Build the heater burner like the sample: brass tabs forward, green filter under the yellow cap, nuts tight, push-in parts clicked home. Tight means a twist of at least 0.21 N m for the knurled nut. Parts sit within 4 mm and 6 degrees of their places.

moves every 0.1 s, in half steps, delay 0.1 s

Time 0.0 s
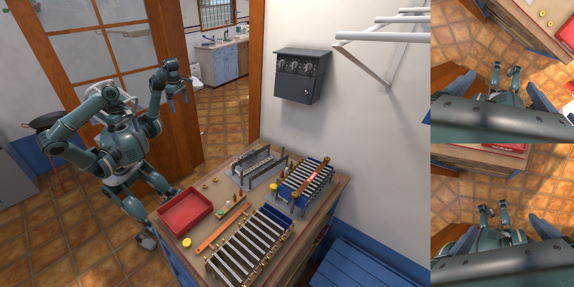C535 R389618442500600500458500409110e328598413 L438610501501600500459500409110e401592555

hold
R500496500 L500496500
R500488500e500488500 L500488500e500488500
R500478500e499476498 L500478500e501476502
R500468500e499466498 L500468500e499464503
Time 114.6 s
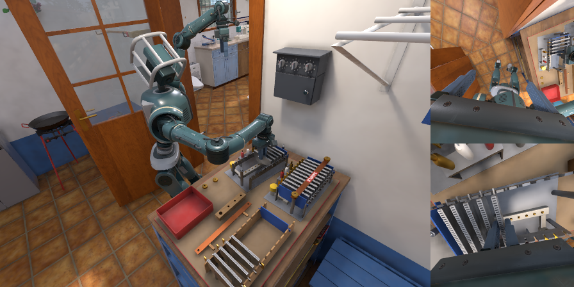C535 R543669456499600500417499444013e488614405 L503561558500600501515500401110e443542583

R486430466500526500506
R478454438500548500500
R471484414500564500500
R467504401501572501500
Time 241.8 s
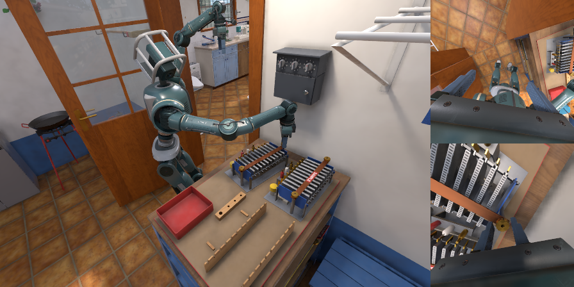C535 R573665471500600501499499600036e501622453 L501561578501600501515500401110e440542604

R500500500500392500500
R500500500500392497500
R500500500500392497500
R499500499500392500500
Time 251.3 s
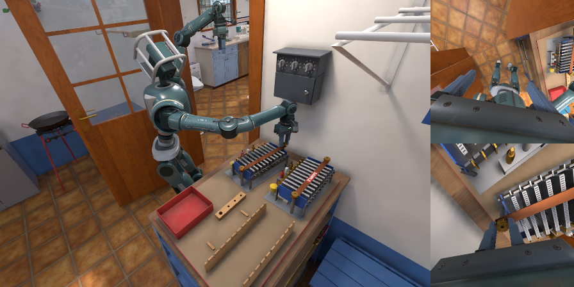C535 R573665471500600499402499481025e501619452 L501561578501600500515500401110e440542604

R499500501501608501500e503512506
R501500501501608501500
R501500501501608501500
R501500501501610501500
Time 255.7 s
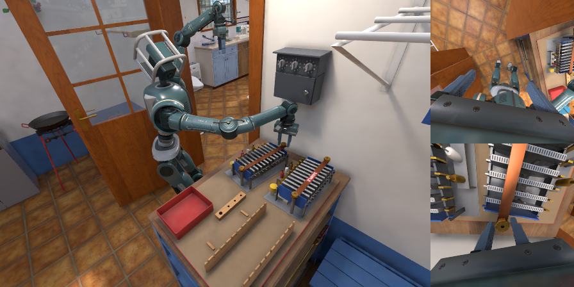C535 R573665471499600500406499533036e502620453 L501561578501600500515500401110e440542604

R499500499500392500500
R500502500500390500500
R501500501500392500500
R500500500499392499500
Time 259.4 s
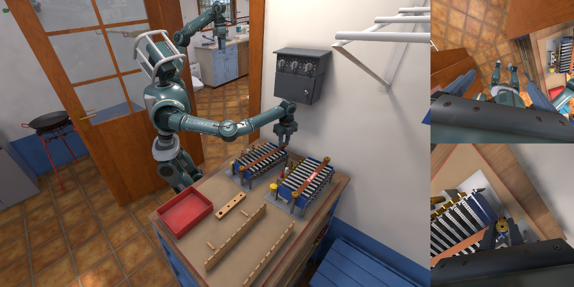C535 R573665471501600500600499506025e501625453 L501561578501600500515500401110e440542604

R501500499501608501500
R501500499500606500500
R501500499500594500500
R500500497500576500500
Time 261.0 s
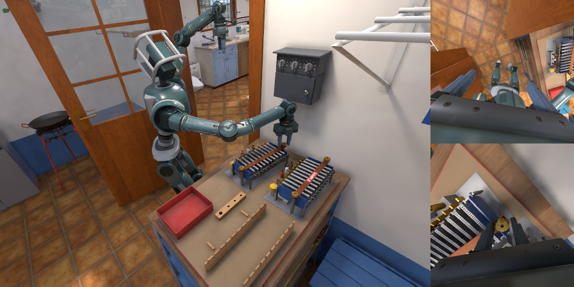C535 R573665471502600500594498535036e501624453 L501561578501600500515500401110e440542604

R500500500500392500500
R500500500500392500500
R500500503500390500500
R500500500499390499500
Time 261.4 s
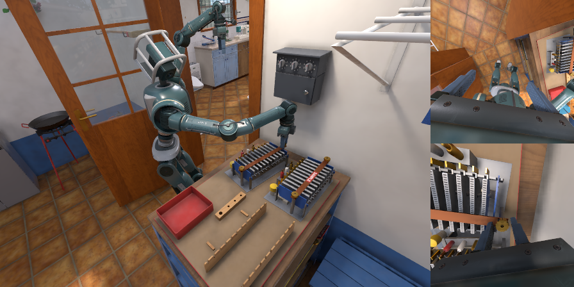C535 R573665471500600501538499593036e501623453 L501561578501600500515500401110e440542604

R500500500500392497500
R500500500501392499500
R500500500500390500500
R500500500499390499500
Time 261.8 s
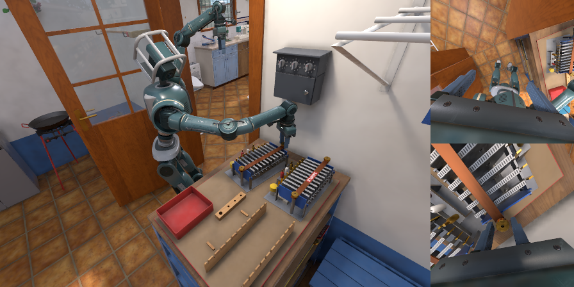C535 R573665471499600501458499591036e501621453 L501561578501600501515500401110e440542604

R500500500499390499500
R499500499500390500500
R500500500500392500500
R500500500500392500500e501500504
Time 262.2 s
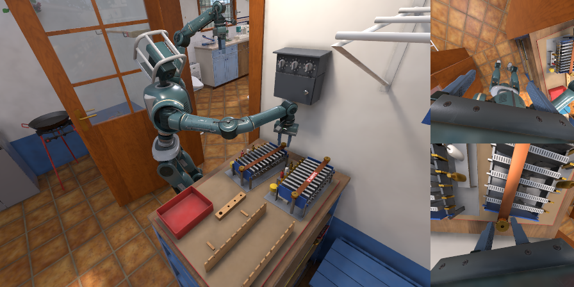C535 R573665471499600500405499531036e502620453 L501561578501600500515500401110e440542604

R500500500501390499500
R500500500501394499500
R500500497499406499500
R500500500499424499464
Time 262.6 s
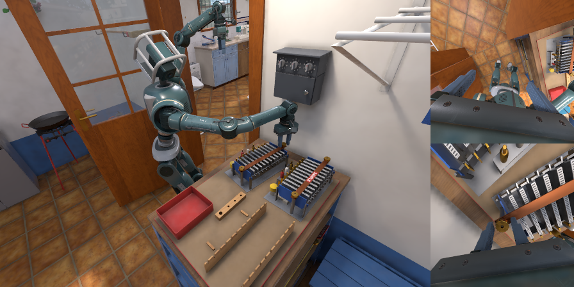C535 R573665471499600499411499455036e501619452 L501561578501600500515500401110e440542604

R500500500500456500500
hold
hold
hold
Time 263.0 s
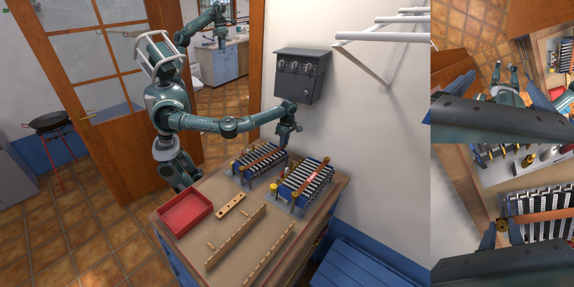C535 R573665471499600499421499438025e501619452 L501561578500600500515500401110e440542604

hold
R500498500500536500500
R500500500500574500500
R499500501500598500500
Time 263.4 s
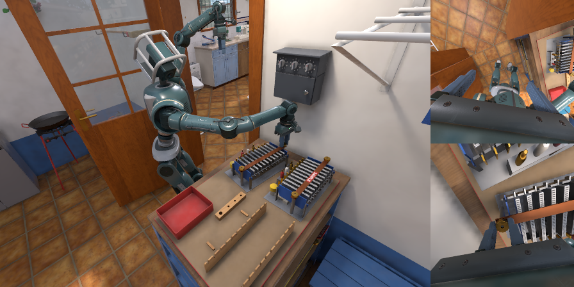C535 R573665471499600499408499462025e501619452 L501561578501600500515500401110e440542604

R499498501501608501500
R500498500501612501500
R501500501501614501500
R501500501501614501500
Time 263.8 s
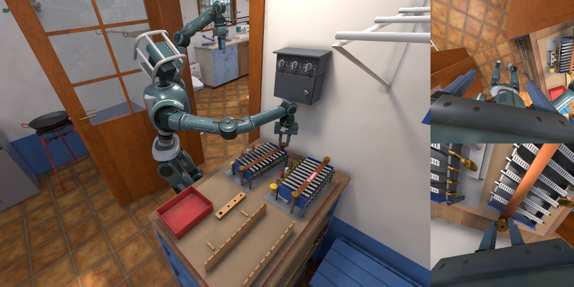C535 R573665471500600500410500543025e501620452 L501561578501600500515500401110e440542604

R501500501501614501500e503510506
R501500501501614501500
R501498501503614503500
R503498500503614503500
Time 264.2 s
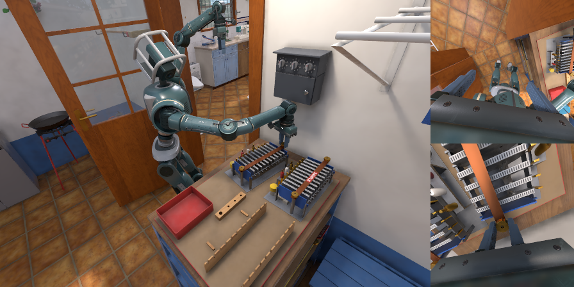C535 R573665471500600500474500596025e501622452 L501561578501600500515500401110e440542604

R503500500503612500500
R503500500501602499500
R503498500501588499500
R503500500501564499500
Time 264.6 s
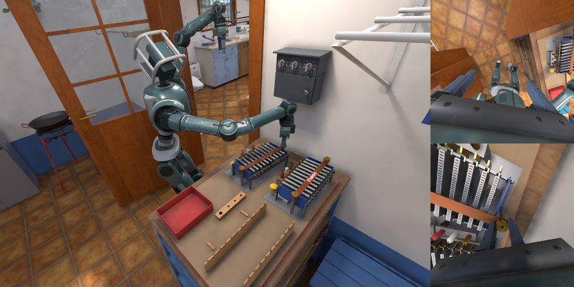C535 R573665471501600501541499591025e501623452 L501561578501600500515500401110e440542604

R503500500501544499500
R504500499501534499500
R503500497501532499500
R503500497501532499500
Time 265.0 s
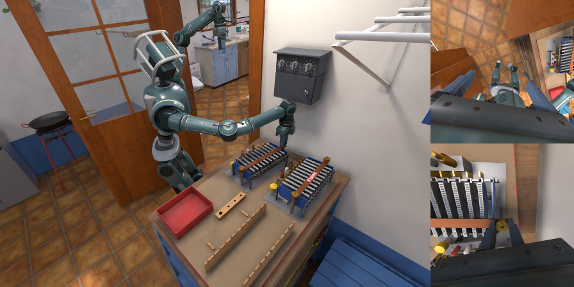C535 R573665471501600500571499570025e501624452 L501561578501600500515500401110e440542604

R503500497501532499500
R503500497501532499500
R503500497501532499500
R503500497500524500500
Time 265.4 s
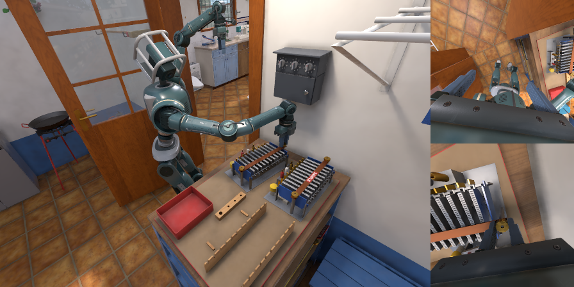C535 R573665471501600500586499552025e501624452 L501561578501600500515500401110e440542604

R500500500500498500500
hold
hold
hold
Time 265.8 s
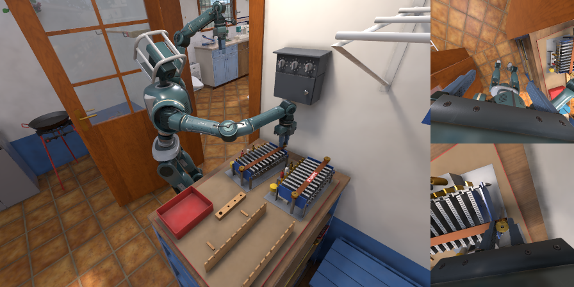C535 R573665471501600500586499552025e501624452 L501561578501600500515500401110e440542604

hold
R500500500500504500500
R500500500500512500500
R500500500500516500500
R500500500500514500500
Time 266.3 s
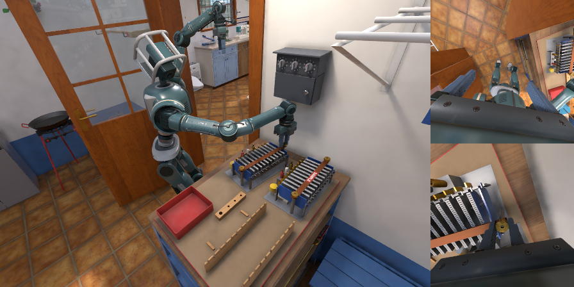C535 R573665471501600500588499548025e501624452 L501561578501600500515500401110e440542604

hold
hold
R500500500500504500511
hold
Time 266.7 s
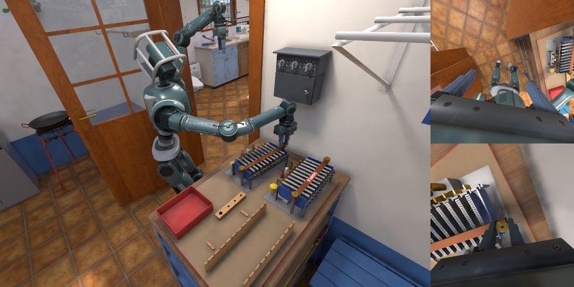C535 R573665471501600500590499544025e501624453 L501561578501600500515500401110e440542604

hold
hold
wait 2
R500480500
R496458499500498500524
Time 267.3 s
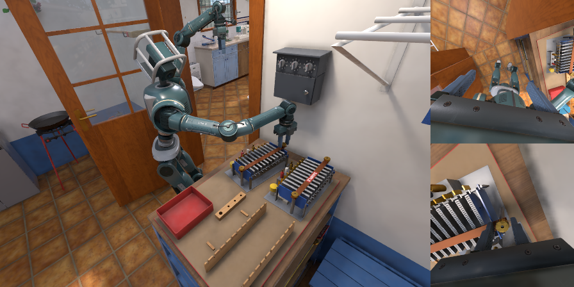C535 R573665471501600500590499543036e501623453 L501561578501600500515500401110e440542604

R477442494500490500500
R456440490500482500500
R434450484500476500500e465486425
R419464481500470500500e451474408
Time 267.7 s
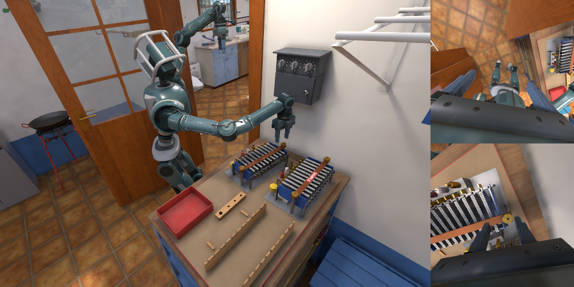C535 R568654470501600500587499549056e499621447 L501561578500600500515500401110e440542604

R410468480500466500500e444470409
R410470483501464501500e442466422 Le500500500
R415472483500466503500e442466436
R425476484500470503500e449470449
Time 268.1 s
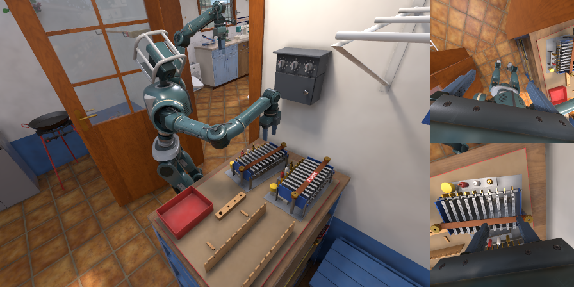C535 R548646465502600500570498571060e485613425 L501561578500600500515500401110e440542604

R441482488501478501500e461480463
R460488491501484501500
R482494496
hold
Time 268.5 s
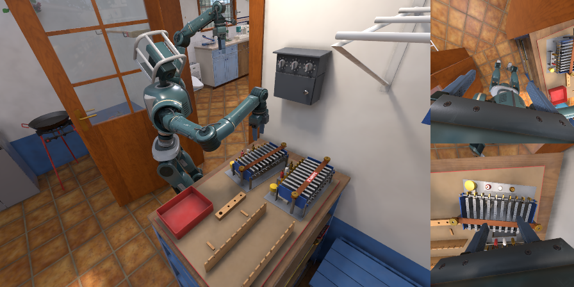C535 R537642463502600501559498581060e479611419 L501561578501600500515500401110e440543604

hold
hold
hold
hold
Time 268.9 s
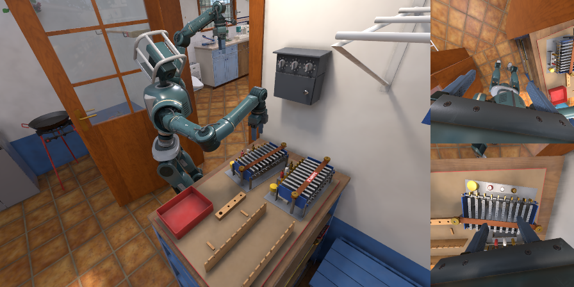C535 R537642463501600501559499581060e479611419 L501561578501600500515500401110e440543604

hold
hold
hold
hold
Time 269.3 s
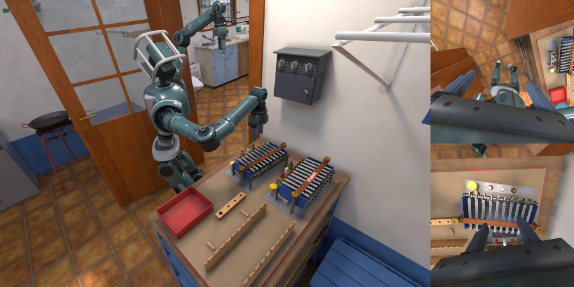C535 R537642463501600501559499581060e479611419 L501561578501600501515500401110e440543604

hold
hold
hold
hold
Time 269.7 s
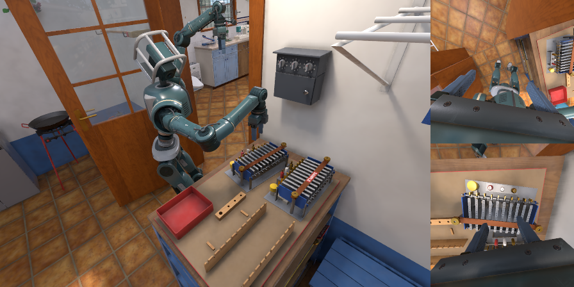C535 R537642463501600501559499581060e479611419 L501561578501600501515500401110e440543604

done
